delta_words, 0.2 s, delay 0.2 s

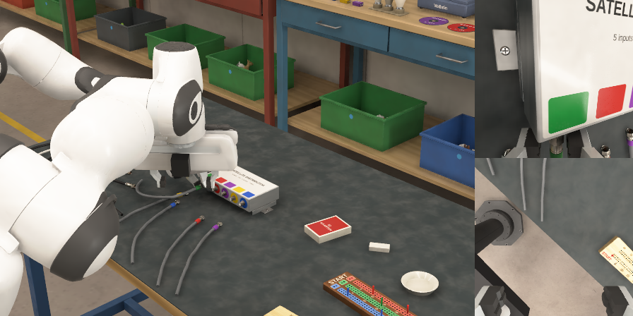R -120 699 1345, 0 99 11, 100 1 -7, 80. L -121 931 1779, 43 88 -18, 59 -43 -69, 21. Camera 968, -1 44 90, 100 3 0

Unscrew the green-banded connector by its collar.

R away 1 tipaway 0 L right 3 near 4 tipaway 22 tipleft 19
